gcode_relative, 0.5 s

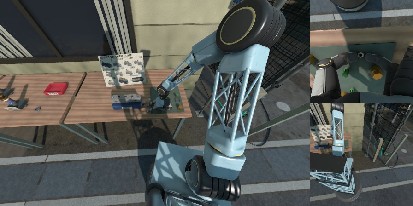R 493 268 837, -1 0 -100, -18 98 0, 18, tips 0 -22 158, 30 124 157, 0 20 160, -30 125 157. Base. Camera 10 220 1626, 56 13 -82, 23 -97 0

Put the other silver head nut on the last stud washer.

G91 G1 X0.3 Y-0.8 Z-1.3 A0.0 B0.0 C0.0 S7.4
M100 (thumb) 0.0 0.0 1.2
M100 (middle) 0.0 -2.0 0.1
